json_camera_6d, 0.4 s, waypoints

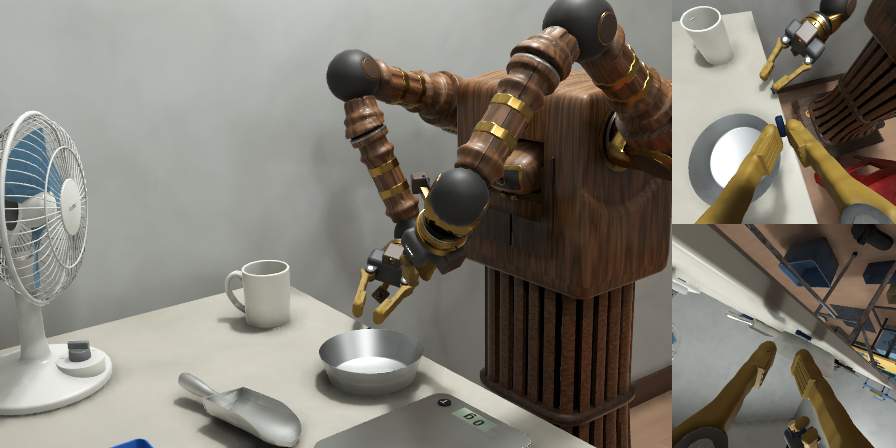R 55 139 1400, -41 59 -70, 91 29 -29, 19. L 117 69 1234, -16 49 86, 85 -37 37, 6. Camera 567, -4 -96 -28
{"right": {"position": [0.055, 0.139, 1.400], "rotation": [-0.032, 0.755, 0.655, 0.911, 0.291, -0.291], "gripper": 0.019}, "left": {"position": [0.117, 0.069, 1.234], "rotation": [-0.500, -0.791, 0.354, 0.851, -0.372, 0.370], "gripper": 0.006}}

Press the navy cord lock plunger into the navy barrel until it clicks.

{"right": {"position": [0.056, 0.142, 1.403], "rotation": [-0.197, 0.740, 0.643, 0.970, 0.241, 0.019], "gripper": 0.019}, "left": {"position": [0.117, 0.069, 1.234], "rotation": [-0.500, -0.790, 0.354, 0.851, -0.372, 0.370], "gripper": 0.000}}
